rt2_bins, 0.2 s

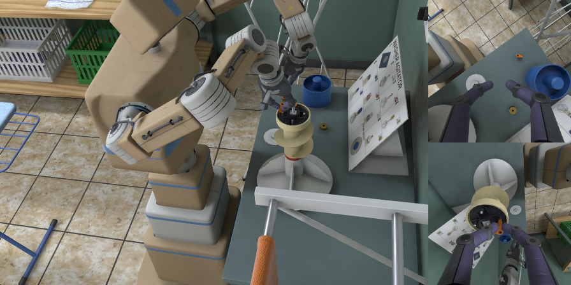R 372 -11 369, 9 29 -95, -96 28 -1, 3, tips 0 -9 146, 0 10 147. L 344 313 174, -26 16 -95, 54 84 -1, 22, tips 0 19 146, 0 -19 147. Base. Camera 542 -1032 1325, -25 65 -72, 97 23 -13

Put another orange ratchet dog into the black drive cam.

0 128 128 128 128 128 128 255 128 128 128 128 128 128 124 150 110 128 129 179 211 128 128 128 128 128 128 128 128 128
